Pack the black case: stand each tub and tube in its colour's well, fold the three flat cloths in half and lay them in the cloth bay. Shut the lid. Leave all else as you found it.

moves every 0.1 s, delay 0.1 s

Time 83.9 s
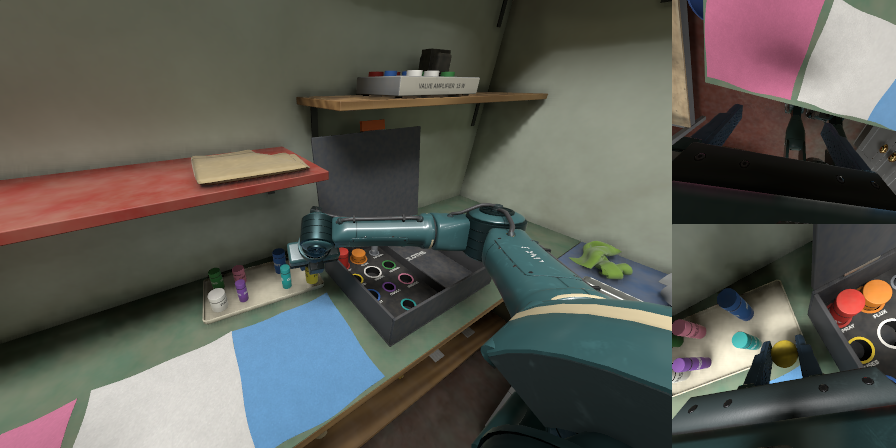C530 R486602373485582556597500525032e570556337 L402576256500600500584500554110e373535188 E467530

R522477475
R525475481
R529478490499499500500
R532482500499497500500
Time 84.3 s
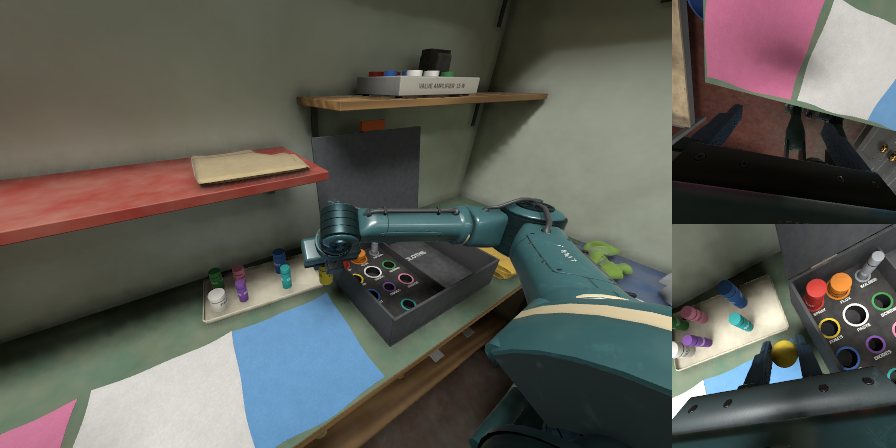C530 R497592365485582556597500526032e581551332 L402576256500600500584500554110e373535188 E467530

R534488510500494500500
R534494516500491500500
R531502517500490500500
R526508516500489500500
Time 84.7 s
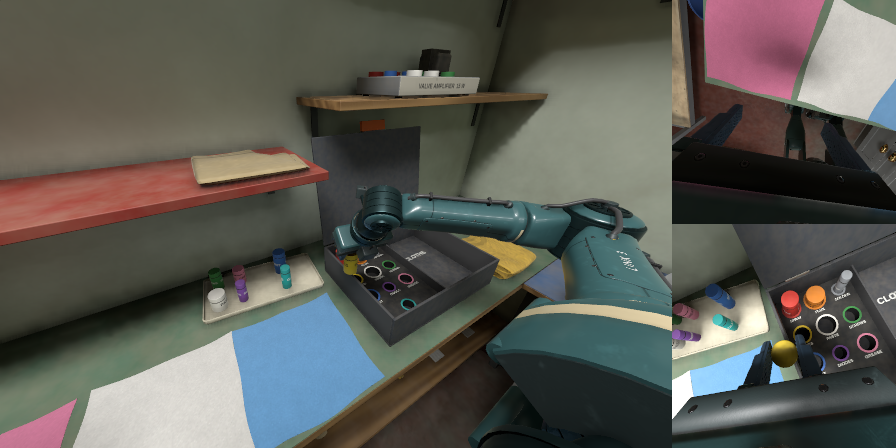C530 R512590370478582553593500537032e596548322 L402576256500600500584500554110e373535188 E467530

R518516511500489500500
R511523506500489500500
R505525501500490500500
R501524499500491500500
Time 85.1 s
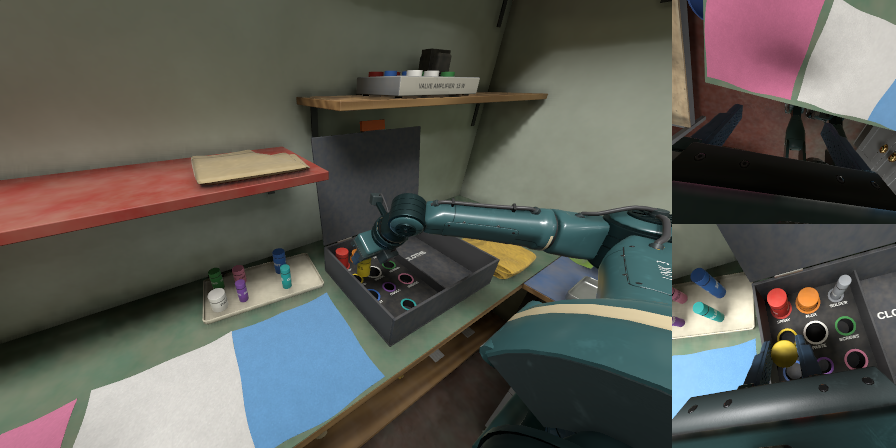C530 R517598374470582549585500552032e603548316 L402576256500600500584500554110e373535188 E467530

R500518499500494500500
R500511499500497500500
R500505500500498500500
hold
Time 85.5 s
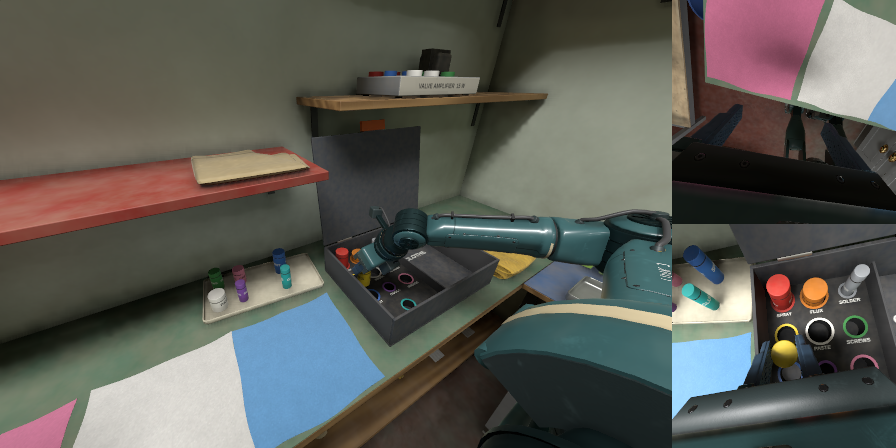C530 R517604373467582547581500558032e603549315 L402576256500600500584500554110e373535188 E467530

hold
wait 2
R499500501
R497500503
R495501507
